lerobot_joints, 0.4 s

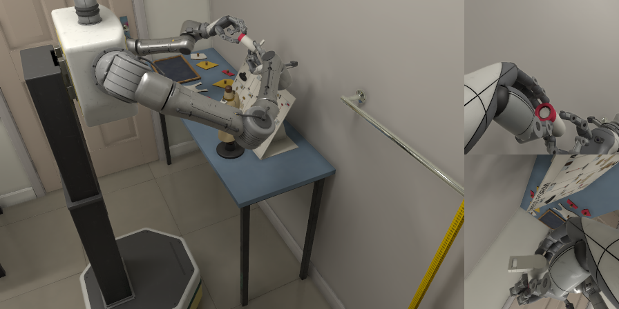R joints 53 29 -48 88 124 -38 117, 663 127 1205, 2 86 52, -1 52 -86, 37, tips 14 24 134, 25 78 135, 7 77 135, -11 43 71. L joints 15 51 -26 118 25 -2 66, 629 187 1240, 40 -85 -34, -70 -4 -72, 27, tips 15 -29 134, 26 -73 136, 7 -73 135, -11 -46 60. Torso joints 896. Base. Camera -63 -1204 1916, 32 70 -64, 90 -43 -1
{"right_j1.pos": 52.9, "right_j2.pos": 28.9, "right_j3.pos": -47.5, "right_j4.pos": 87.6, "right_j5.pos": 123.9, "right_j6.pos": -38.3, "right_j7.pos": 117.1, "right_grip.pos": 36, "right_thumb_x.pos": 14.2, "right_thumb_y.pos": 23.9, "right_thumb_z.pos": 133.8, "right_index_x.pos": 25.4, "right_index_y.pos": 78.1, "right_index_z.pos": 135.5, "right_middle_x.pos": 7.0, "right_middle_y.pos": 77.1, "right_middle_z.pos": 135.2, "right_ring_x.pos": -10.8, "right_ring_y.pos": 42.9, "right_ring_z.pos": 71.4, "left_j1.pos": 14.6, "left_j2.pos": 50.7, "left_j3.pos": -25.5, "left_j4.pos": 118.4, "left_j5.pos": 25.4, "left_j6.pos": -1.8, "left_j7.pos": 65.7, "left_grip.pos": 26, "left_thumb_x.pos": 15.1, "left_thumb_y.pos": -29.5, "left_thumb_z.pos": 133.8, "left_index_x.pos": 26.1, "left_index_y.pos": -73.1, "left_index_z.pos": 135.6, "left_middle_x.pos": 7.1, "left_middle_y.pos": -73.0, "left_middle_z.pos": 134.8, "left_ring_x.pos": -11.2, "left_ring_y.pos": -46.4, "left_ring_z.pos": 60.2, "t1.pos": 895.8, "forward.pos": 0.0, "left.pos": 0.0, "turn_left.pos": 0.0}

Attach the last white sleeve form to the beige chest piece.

{"right_j1.pos": 52.8, "right_j2.pos": 28.9, "right_j3.pos": -47.5, "right_j4.pos": 87.5, "right_j5.pos": 123.9, "right_j6.pos": -38.3, "right_j7.pos": 117.0, "right_grip.pos": 16, "right_thumb_x.pos": 14.4, "right_thumb_y.pos": 27.9, "right_thumb_z.pos": 133.8, "right_index_x.pos": 25.4, "right_index_y.pos": 68.7, "right_index_z.pos": 135.6, "right_middle_x.pos": 7.0, "right_middle_y.pos": 69.1, "right_middle_z.pos": 135.2, "right_ring_x.pos": -10.8, "right_ring_y.pos": 42.8, "right_ring_z.pos": 71.4, "left_j1.pos": 14.6, "left_j2.pos": 50.7, "left_j3.pos": -25.5, "left_j4.pos": 118.4, "left_j5.pos": 25.3, "left_j6.pos": -1.8, "left_j7.pos": 65.7, "left_grip.pos": 12, "left_thumb_x.pos": 15.1, "left_thumb_y.pos": -49.5, "left_thumb_z.pos": 127.8, "left_index_x.pos": 24.7, "left_index_y.pos": -63.8, "left_index_z.pos": 133.2, "left_middle_x.pos": 6.4, "left_middle_y.pos": -62.8, "left_middle_z.pos": 130.9, "left_ring_x.pos": -11.2, "left_ring_y.pos": -45.8, "left_ring_z.pos": 60.4, "t1.pos": 895.8, "forward.pos": 0.0, "left.pos": -0.2, "turn_left.pos": 0.0}
